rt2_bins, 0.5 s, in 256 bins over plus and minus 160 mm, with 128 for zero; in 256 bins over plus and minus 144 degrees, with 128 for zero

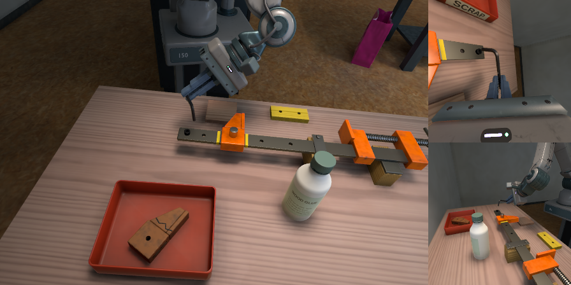R 560 -100 110, 4 -80 -60, -20 -59 78, 5. Camera 1030 -159 475, -65 17 -74, 20 98 5

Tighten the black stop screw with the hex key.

0 111 186 112 164 105 95 255
